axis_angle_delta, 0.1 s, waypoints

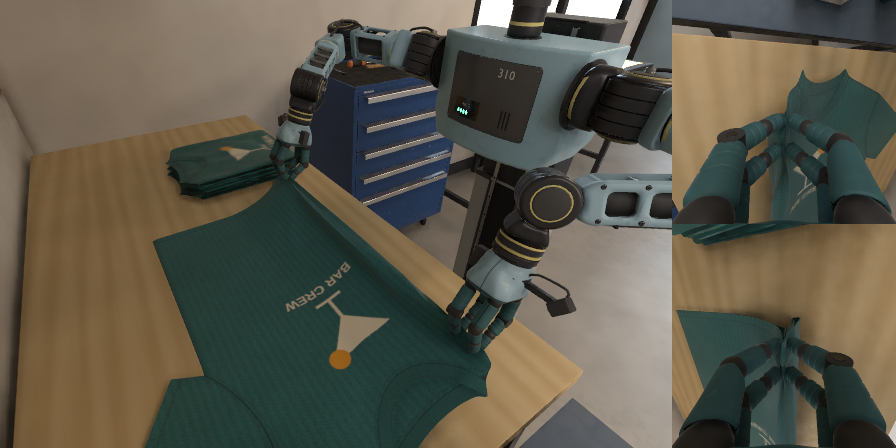R 438 -314 101, 33 0 -94, -94 0 -33, 1, tips 18 -8 132, 19 9 132, -19 8 132, -19 -9 132. L 439 289 102, 34 0 -94, 94 0 34, 1, tips 19 10 131, 19 -7 131, -19 -9 131, -19 9 132. Base. Camera 795 478 546, -44 -69 -58, -84 54 0

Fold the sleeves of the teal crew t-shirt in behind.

right position: -4.0 0.0 -3.9; rotation: 0.10 -1.00 0.00 0.5; gripper: 0.0; thumb: 0.0 2.9 -1.8; index: 0.0 -3.9 -2.8; middle: 0.0 -3.8 -2.9; ring: 0.0 3.7 -2.8
left position: -4.0 0.0 -3.9; rotation: 0.01 -1.00 0.01 0.5; gripper: 0.0; thumb: 0.0 -2.6 -1.6; index: 0.0 3.8 -2.9; middle: 0.0 3.6 -2.6; ring: 0.0 -3.8 -2.9
base: 0.0 0.0 -0.1
